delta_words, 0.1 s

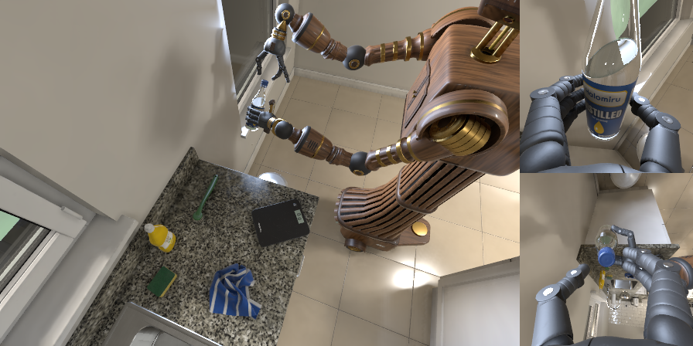R 1 749 943, -32 84 -44, 90 14 -41, 50, tips 0 -35 145, 23 33 146, 0 33 146, -23 103 129. L -55 905 858, -52 37 77, 82 48 33, 57, tips 0 39 144, 23 -35 147, 0 -35 146, -23 -35 147. Camera 1971, -4 86 50, 100 4 0

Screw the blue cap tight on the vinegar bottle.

R left 5 down 16 near 10 tipaway 0 close 9t500505500i500495500m500495500r500500501 L right 1 up 2 tipaway 0 close 15t500466490i500520495m500518496r500519496
